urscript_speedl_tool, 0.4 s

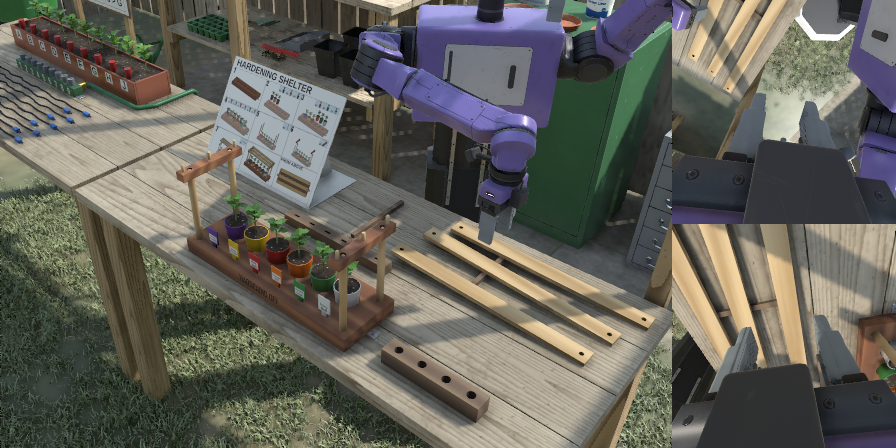R 313 807 1104, -2 100 3, -69 1 -73, 58. L 426 446 1330, 0 100 0, 29 0 96, 36. Base. Camera 1008, 0 58 81, 100 1 0

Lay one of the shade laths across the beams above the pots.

speedl(in_tool([0.009, 0.000, 0.215, 0.00, 0.00, 0.00]), a=5) # right
rq_move(98) # right
speedl(in_tool([0.000, 0.000, 0.000, 0.00, 0.00, 0.00]), a=5) # left
rq_move(157) # left
set_base([0.000, 0.000, 0.000])
